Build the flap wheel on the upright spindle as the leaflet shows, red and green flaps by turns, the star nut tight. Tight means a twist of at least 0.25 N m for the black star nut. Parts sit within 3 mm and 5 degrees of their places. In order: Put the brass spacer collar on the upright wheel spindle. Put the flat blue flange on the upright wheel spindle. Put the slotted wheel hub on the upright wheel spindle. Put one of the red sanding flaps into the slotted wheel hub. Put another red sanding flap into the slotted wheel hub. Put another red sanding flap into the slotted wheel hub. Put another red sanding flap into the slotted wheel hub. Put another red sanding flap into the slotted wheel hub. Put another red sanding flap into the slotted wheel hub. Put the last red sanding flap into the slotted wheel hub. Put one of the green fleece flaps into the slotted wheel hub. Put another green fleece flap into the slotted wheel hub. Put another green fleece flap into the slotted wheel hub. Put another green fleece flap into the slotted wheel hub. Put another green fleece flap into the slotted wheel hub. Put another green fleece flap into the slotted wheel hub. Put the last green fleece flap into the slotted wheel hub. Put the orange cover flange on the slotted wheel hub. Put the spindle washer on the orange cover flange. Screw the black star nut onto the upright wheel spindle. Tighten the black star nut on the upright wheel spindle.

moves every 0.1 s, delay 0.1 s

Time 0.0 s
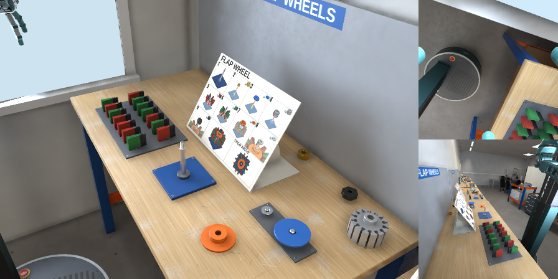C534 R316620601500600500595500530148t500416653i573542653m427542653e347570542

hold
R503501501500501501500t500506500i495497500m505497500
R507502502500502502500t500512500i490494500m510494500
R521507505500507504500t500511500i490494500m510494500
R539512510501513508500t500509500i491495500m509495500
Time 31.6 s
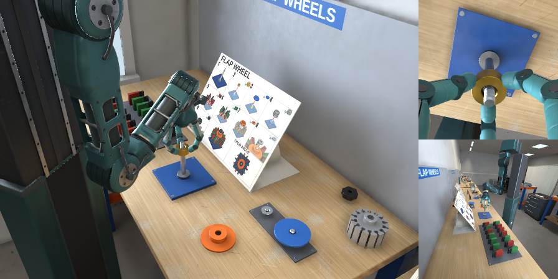C534 R483662482501600501527501404033t500476652i522513651m479512652e452627413

R500528500
R500526500
R500524500
R500519500
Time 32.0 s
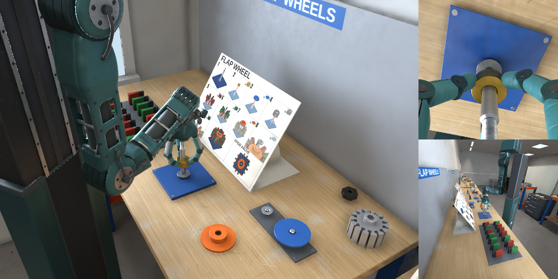C534 R483674482501600501527501404033t500476652i522513651m479512652e451627411

R500513500
R500507500
hold
hold
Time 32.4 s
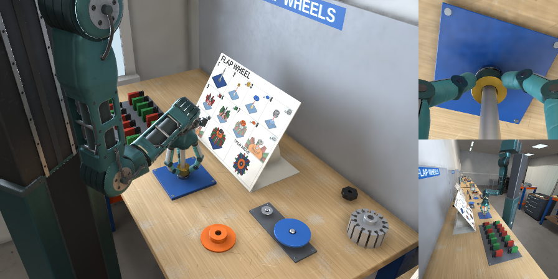C534 R483680482501600501527501404033t500476652i522513651m479512652e450627410

Rt500520491i475487486m524485486
Rt500510497i488493495m512493495
R500499500t500499500i500500501m500500501
R500498500i501500500m499500500
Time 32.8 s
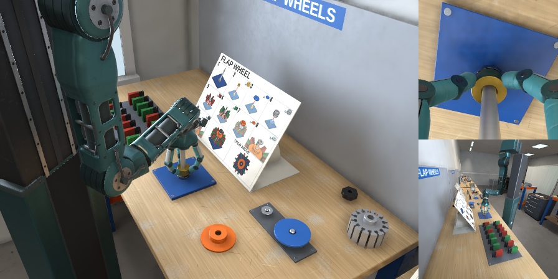C534 R483680482501600502527501404034t500475652i523513652m478512652e450627410

R500497500t500499499i501501499m499501499
R500493500t500499499i501501499m499501499
R500487500t500497500i503501500m498501500
R500474500t500490500i508505500m492505500
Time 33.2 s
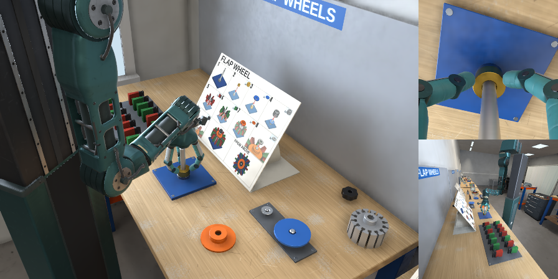C534 R483678482501600502527501404038t500473652i524514651m477514652e450627410

R500461500t500485501i513507501m487507500
R500453500t500482501i516509501m484509500
R500452500t500482500i516510500m484509500
R500461499t500483500i516509500m484509500
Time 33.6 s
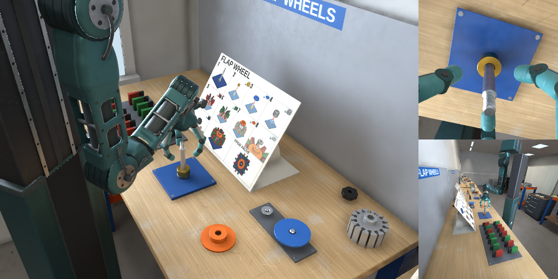C534 R483662482501600502527502404072t500456653i539522653m463522652e452627412

R502474498499501500500t500483500i516509500m484509500
R509487492499504500500t500488500
R517495485500508500500i505503500
R530499474500513500500
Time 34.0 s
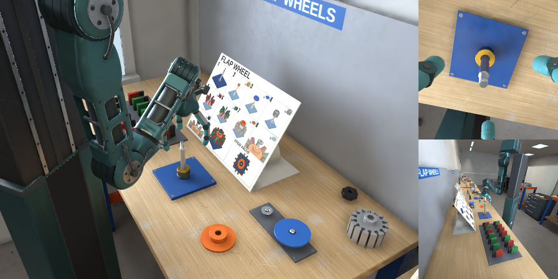C534 R486652480501600502523501403111t500436653i556532653m446531653e454627416

R540500465500517500500
R546501459499519500500
R548501458499520500500
R549500458499521500500
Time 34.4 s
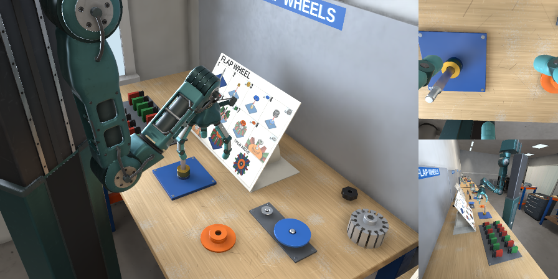C534 R502652466501600502499502400112t500435653i556532653m445532653e454627414

R549500457499521500500
R549500457499521500500
R549501457499521500500
R550502457499521499500
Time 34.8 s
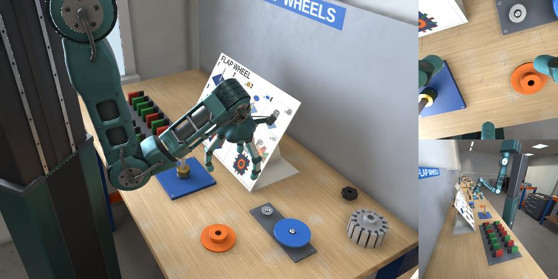C534 R523652448500600501469501405112t500435653i556532653m445532653e460626415

R550506457498521499500
R550519457498521499500
R548533459499520500500
R542542463499518500500
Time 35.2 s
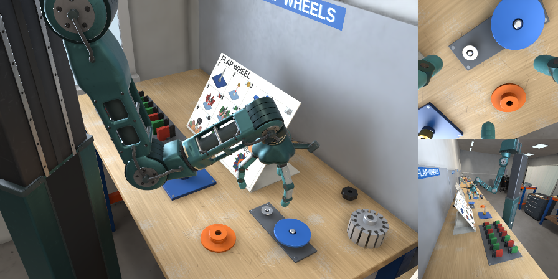C534 R543657431500600500443500418112t500435653i556532653m445532653e471625414

R535543469499515499500
R523533480499510498500
R511521490
R504509497
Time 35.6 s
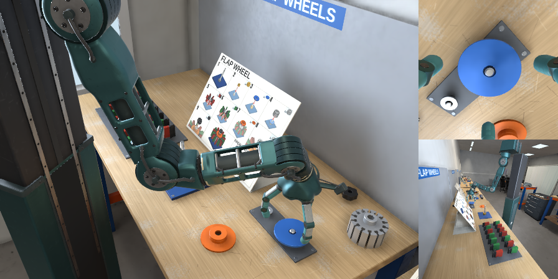C534 R556672420499600500429500430112t500435653i556532653m445532653e478623411

R501503500500501499500
hold
hold
R500508500t500504500i498499500m502499500
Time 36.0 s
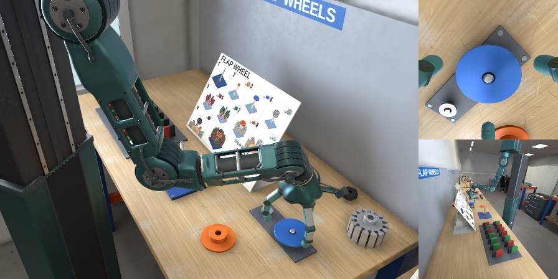C534 R556674420500600500428500431112t500435653i556532653m445532653e478623411

R500516500t500507500i496498500m504498500
R499520500t500506500
R500517500t500502500i496498500m504498500
R500511500i496498500m504498500
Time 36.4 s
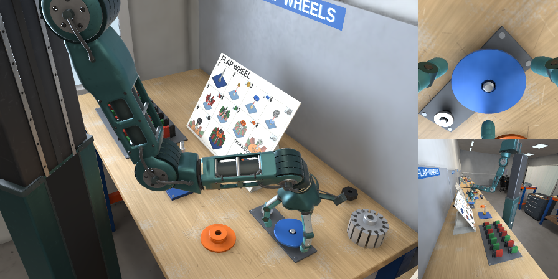C534 R556680420500600500428500431103t500442653i553530653m448530653e478623411

R500505500t500501500i496498500m504498500
R500502500t500502500i496498500m504498500
Rt500503500i496498500m504498500
Rt500503500i496498500m504498500
